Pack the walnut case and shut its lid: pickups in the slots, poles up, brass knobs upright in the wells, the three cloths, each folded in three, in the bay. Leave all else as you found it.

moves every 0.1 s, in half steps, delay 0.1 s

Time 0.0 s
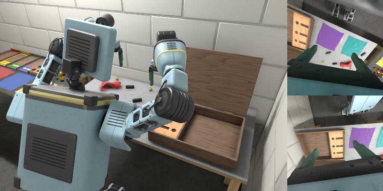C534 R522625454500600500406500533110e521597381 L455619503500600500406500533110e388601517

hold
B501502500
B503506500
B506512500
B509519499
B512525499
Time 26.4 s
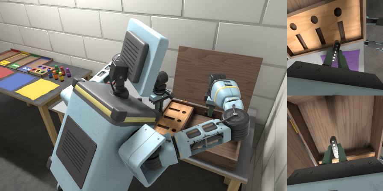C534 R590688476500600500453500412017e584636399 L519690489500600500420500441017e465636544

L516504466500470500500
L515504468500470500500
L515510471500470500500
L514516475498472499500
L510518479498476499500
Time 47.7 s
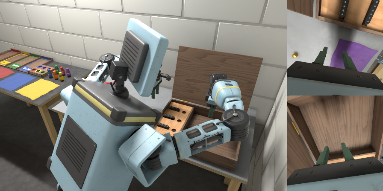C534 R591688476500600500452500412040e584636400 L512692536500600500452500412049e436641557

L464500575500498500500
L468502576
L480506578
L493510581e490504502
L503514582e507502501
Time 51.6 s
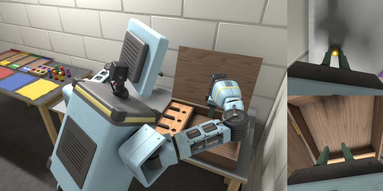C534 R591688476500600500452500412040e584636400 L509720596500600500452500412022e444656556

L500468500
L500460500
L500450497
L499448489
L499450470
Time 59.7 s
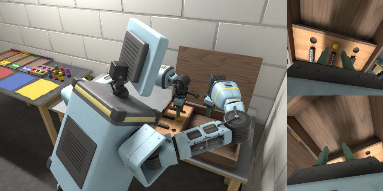C534 R588688476499600504427502431043e584636397 L548694490501600499454500411040e481640532

R490500499504530501500 L473488535500484497500
R489500498503530503500 L469494539500484497503
R490500499503532503500 L469496542498482496500
R490500499504532501503 L470496540498482496500
R491500498504530501500 L467496541500482494500
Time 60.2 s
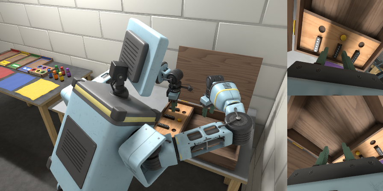C534 R585688476500600507410503456043e585637394 L540692500505600499468501405043e470639541

R491500498503530503500e498490493 L467496541501482496500
R490500499502530501500e497488497 L467496541500484497500
R490500499503530500500 L467496541500484497503
R490498499504532501500 L467494541498482496500
R490500499503532503500 L467496541498482496500
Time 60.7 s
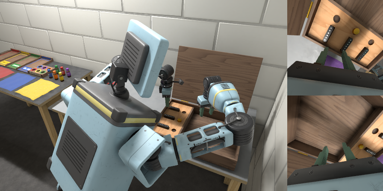C534 R583688476502599511401504484046e585635393 L531690511509600500484502401046e457640549

R490500499504530501500 L469496542500482497500
R490500499504530501503 L469496542500482497500e452494519
R491502498503532503500 L466496542498482496500
R491500498503532503500 L466496542500484494503
R490502499504530501500 L467498541500484497500
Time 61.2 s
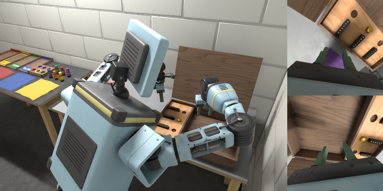C534 R580688475504599513401502514049e585635391 L522689522513599501501501400046e444640555

R490500499504530501500 L469496539500482497500
R491500498502528501500 L472494539500484497500
R493500499502526501500 L473496535500486497500
R494500500503520500500 L478498528500488497500
R496500499503516500500 L483498522500490497500
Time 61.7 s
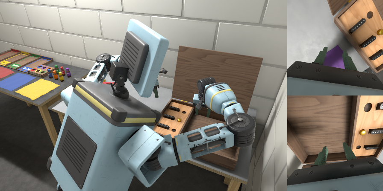C534 R578688475507599515408501539049e585634391 L515688533516599502516500401049e433641558

R496500499502514501500e498492496 L487498518500492497500
R496500499502510501500 L489498512
L495500506500498500500
hold
hold
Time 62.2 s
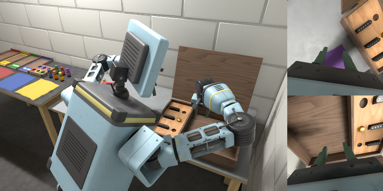C534 R577688475508598516412500547049e584633390 L512688536517598503521499402049e429642558

hold
hold
B500502502
B500505505
B500509508
R499500502 B501512511
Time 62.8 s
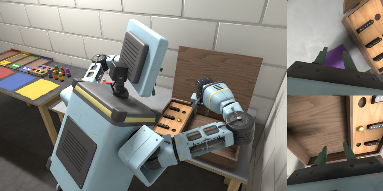C534 R575688478508598516411500546049e583633393 L509688538517598503522500402049e426642559

B501516515
B501519518
B501522521
B501525523
B501528526
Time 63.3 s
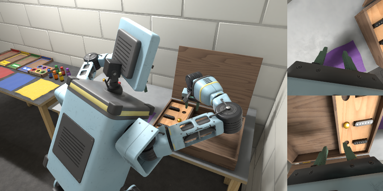C534 R564688495507598516408500539049e578633411 L494688551517598505529500404049e409642566

L499500502 B501530528
B500532531
B500533532
B501535534
B501537535
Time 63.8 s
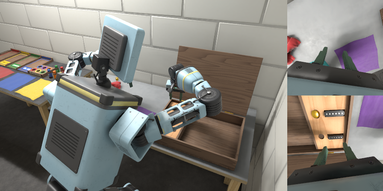C534 R542688521505598517404500528049e566633439 L466688568516598507540500408049e380642573

B501539536
B501539537
B501539538
R500500500 B501539537
B501539536
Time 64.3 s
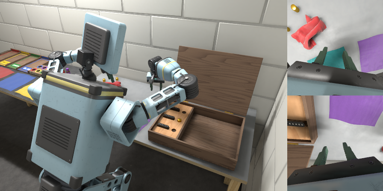C534 R512688549502598517401500515049e547633472 L430688585515598509552500415049e345642578

B501538536
B500537535
B500536534
B501534532
B501532531
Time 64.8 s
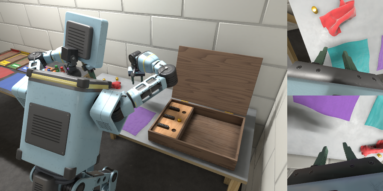C534 R480688571500598518400500501049e525633499 L395688595514598511563499422049e311642578

B501530529
B501528527
B501525523
B501522521
B501519518
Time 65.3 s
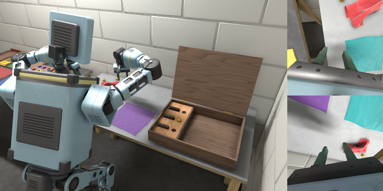C534 R456688584499598517400500492049e508633517 L368688601513598512570499429049e286642575

B500516515
B500513512
B500509508
B501505505
hold
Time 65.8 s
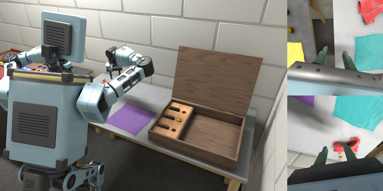C534 R445688589498598517401500488049e500633523 L357688602512598512573499431049e277642573

hold
hold
hold
hold
hold
hold
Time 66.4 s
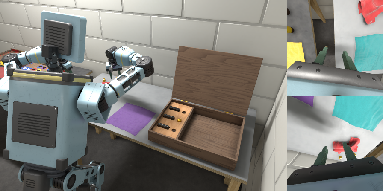C534 R445688589498598517401500488049e499633524 L357688602512598512573500432049e276642573

R497504513502502501500
R492506530503504500500
R487512552506508500500
R482516569507512501500
R480518581508512499500
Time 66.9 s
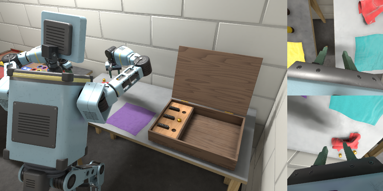C534 R443690599499598521400500493049e494635530 L357688602512598512573500432049e276642573

R479516585508512499500e448504545
R479518585510514501500
R479518585510514501500
R479520585510514501500
R480520586510514501500
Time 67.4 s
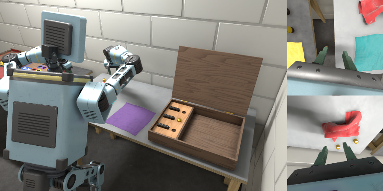C534 R437695622502596528400500506049e479639542 L357688602512598512573500432049e276642573

R483522583508512499500
R487526579508510499500
R498538567506508500500
R509546553506504500500
R513542537
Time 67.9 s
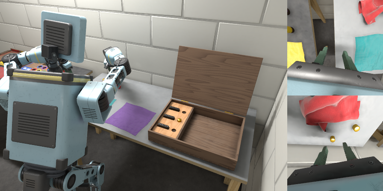C534 R436704641505594533401500514049e461648551 L357688602512598512573500432049e276642573

R510530525
R506516511
R503506503
hold
hold
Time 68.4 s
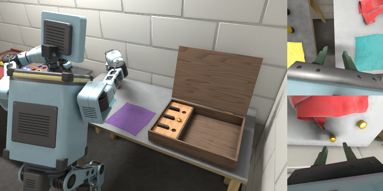C534 R437709644505594534401500514049e458651552 L357688602512598512573500432049e276642573

hold
R503508503
R506518502500502500495e496504502
R509528502e496506502
R509530502500500500497e497516503
R506534502e496520502
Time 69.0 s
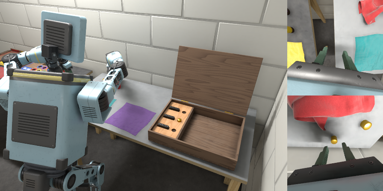C534 R439714645505594534401500515041e458653552 L357688602512598512573500432049e276642573

R502536501
R500530500
R500524500
R500514500
hold
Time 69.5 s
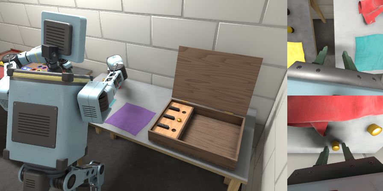C534 R439721645505594534401500514041e457657553 L357688602512598512573500432049e276642573

hold
hold
R502500501500500500460
hold
hold
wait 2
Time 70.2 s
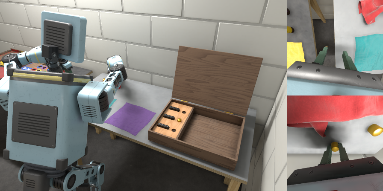C534 R440721645505594534401500514022e456658553 L357688602512598512573500432049e276642573

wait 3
R498488499 L505500507
R498476496 L512500513501498498500
R500460494 L518500521
R497450492 L523498528504498498500
R496440489500498500500 L529498533505496497500
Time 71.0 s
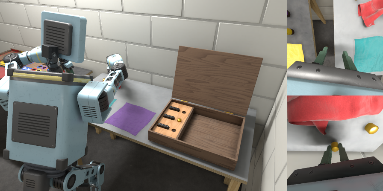C534 R439715644505594534401500514022e459653552 L360688605513598513574500432049e280642575

R497438482500494500500 L534500540505496497500
R502448470500486500500e544460486 L540502545505496497500
R506464457497478500500 L543504545504496495500
R509474447499472502500 L545506542504496495500
R507482443500470500500 L548510536505498497500
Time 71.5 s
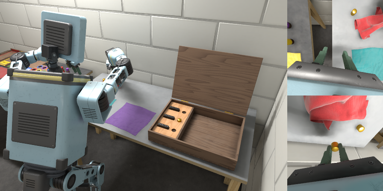C534 R439702636501594534400500502022e473644546 L370688617515597518576500435049e291643579

R510482443500470500500 L549514532505498497500
R509482441500468500500 L549518532
R509484441500468500500e556490464 L549518532504498498500
R509484444500468500500e546486466 L550518531505498497500
R509482444497468500500 L549518532
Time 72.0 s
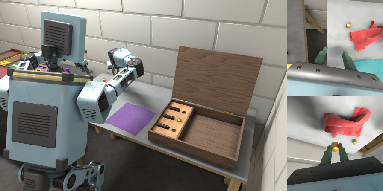C534 R441697620491594533404500473022e489641536 L383692626517596522577500437049e305645582

R510484443497470500500 L549520532504500495500
R510482443500470500500 L552516532505498497500
R509484441500468500500 L550518531505498497500
R509484441500468500500 L550520531
R510484443500468500500 L546522529503498497500
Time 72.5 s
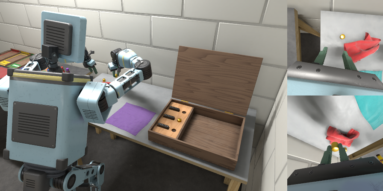C534 R444692605482594529416500446022e500641526 L397698634520595525578500438049e320649583

R509484444500470500500e529494464 L541526525504498498500
R509484447500472500500 L537532522
R508486454498476499500 L529532515
R507490461497480500500 L522530511501500498500
R504492471499484502500 L515524507
